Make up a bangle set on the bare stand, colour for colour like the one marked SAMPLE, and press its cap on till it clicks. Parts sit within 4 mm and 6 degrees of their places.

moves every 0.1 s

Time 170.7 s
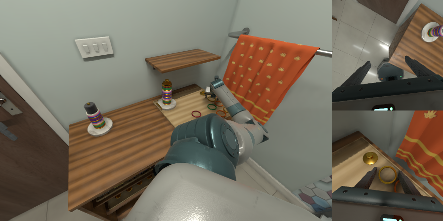C542 R598650458524577559592500461068e598612336 L377580291500600500540500591128e372536209 E434541

hold
hold
R500496499
R499484498500500500492
R495471495
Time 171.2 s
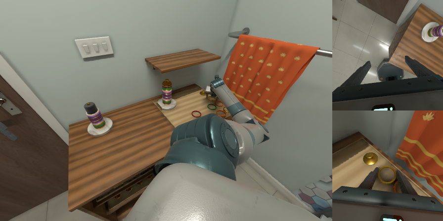C542 R598647457525577559592500461067e599611336 L377580291500600500540500591128e372536209 E434541

R484462486500499500500e505492500
R471459476500497500500e505496496
R461461469500496500500
R456463467500496500500
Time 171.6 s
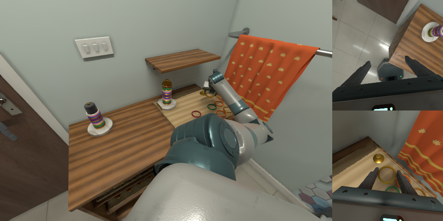C542 R587633450523576561594500465067e601609334 L377580291500600500540500591128e372536209 E434541

R454466467499496500500
R453467467499496500500
R451469468499495500500
R449470469499495501500e494496514
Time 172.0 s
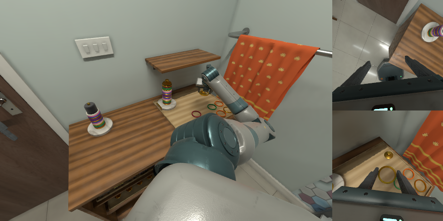C542 R570622439520576561595500470067e602607335 L377580291500600500540500591128e372536209 E434541

R446472472500495501500e489495520
R445473473500495501500e486493525
R443475475499495500500
R442477476499495500500
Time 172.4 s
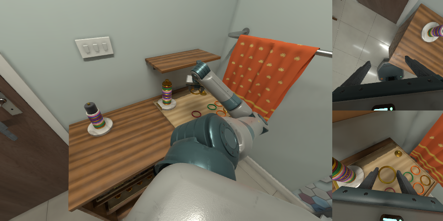C542 R550613430516576563597500475067e599605342 L377580291500600500540500591128e372536209 E434541

R440479478499495500500
R439480480500494500500e481475539
R437482482500494501500e481466541
R436485483499494501500e476464543
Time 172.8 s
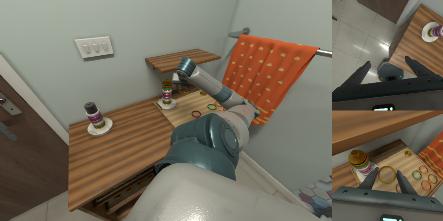C542 R529606423512576564598500482067e592597355 L378580291500600500540500591128e372536209 E434541

R436488485499494501500
R435489487499494500500
R435490487500494500500
R435490487500493501500
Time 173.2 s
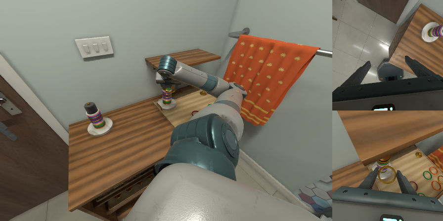C542 R505603419508576564599499488067e581584371 L378580291500600500540500591128e372536209 E434541

R436491486500492501500
R436491485499492501500
R435492483499492501500
R435492483499491501500
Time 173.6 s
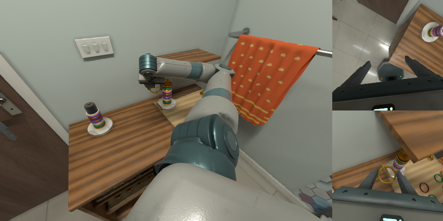C542 R482600414502576564600500498067e565566383 L378580291500600500540500591128e372536209 E434541

R435493481500490501500
R436493481500489501500
R436493479500488501500
R436493478499488501500
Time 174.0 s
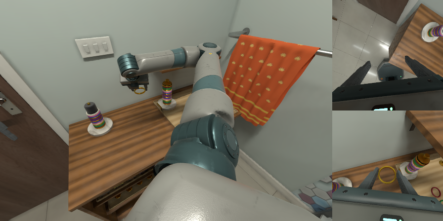C542 R459598408494576564599500510067e547546389 L378580291500600500540500591128e372536209 E434541

R435494477499487501500e444457503
R435494476499487501500e445465501
R435494475499486501500e445471498
R436495474500485501500e446471494
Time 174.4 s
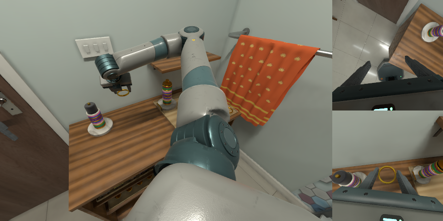C542 R436597400484577562597500525067e527532390 L378580291500600500540500591128e373536209 E434541

R436495473500485501500
R436495472500484501500e449470488
R436494472499484501500e450471485
R437495472500484501500
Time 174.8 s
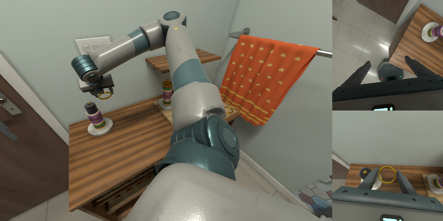C542 R414596391473577558590500543067e509520386 L378580291500600500540500591128e373536209 E434541

R440498473500485501500
R446503476500486501500
R461510482500490501500
R477516489500494501500
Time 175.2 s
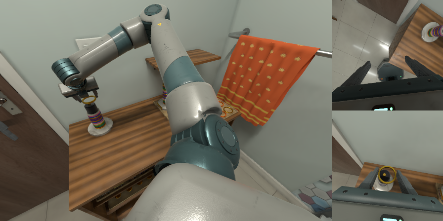C542 R397598384465577554584500555067e494516381 L378580291500600500540500591128e373535209 E434541

R491513495
hold
hold
hold
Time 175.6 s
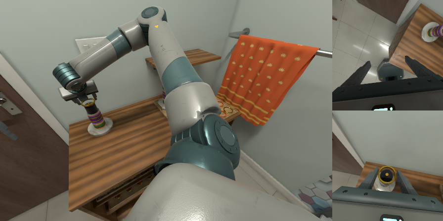C542 R395601383463576553583500556067e491518381 L378580291500600500540500591128e373535209 E434541

hold
R499503499e497507502
R499508499
R500513499
R500517499e490503498
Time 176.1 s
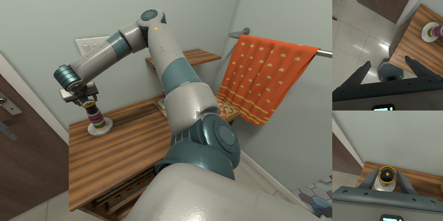C542 R395604383464576553583500556067e491520382 L378580291500600500540500591128e373535209 E434541

R501522499e488500496
R501526498e487503497
R501525498
R501520499500500500521
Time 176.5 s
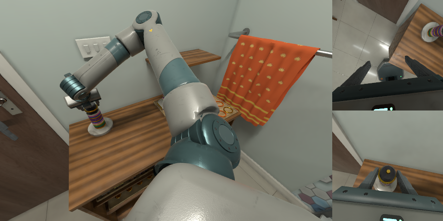C542 R395613383464576553583500556067e487521381 L378580291500600500540500591128e373536209 E434541

R501511499
R500504500500500500500
R500500499
hold
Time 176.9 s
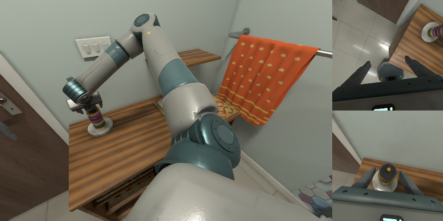C542 R395616383464577553583500556088e486522381 L378580291500600500540500591128e373536209 E434541

hold
hold
R502484496
R506469494
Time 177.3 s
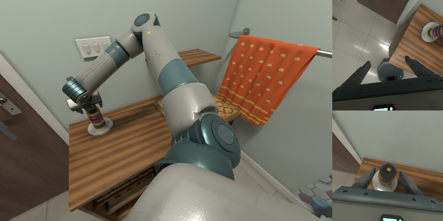C542 R395615383464577553583500556088e486521381 L378580291500600500540500591128e373536209 E434541

R515454496e523480500
R527451502500501500500e536482504
R541460513500502500500e549491509
R551473523500503500489e559502513
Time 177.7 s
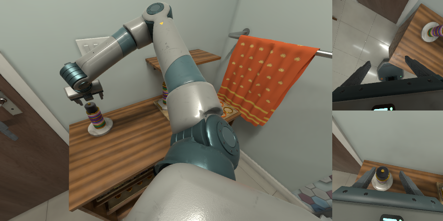C542 R403599384464576553583501556088e499515382 L378580291500600500540500591128e373536210 E434541

R558485529500503500500e565513515
R560490530500504499500e567522515
R561493529500504499500
R562495527
